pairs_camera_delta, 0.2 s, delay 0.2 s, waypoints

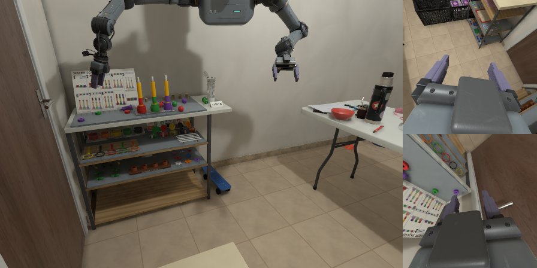R -547 -260 1163, -33 85 41, -7 41 -91, 56. L 428 -282 1117, -9 89 -45, -99 -4 11, 94. Base. Camera 1326, 0 -91 -41

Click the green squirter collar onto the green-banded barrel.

R: position x=-86 y=-21 z=+49 rotation rx=-0.2 ry=-8.0 rz=+1.5 | L: position x=+0 y=+0 z=+0 | base forward=+0 left=+0 turn_left=+0.1
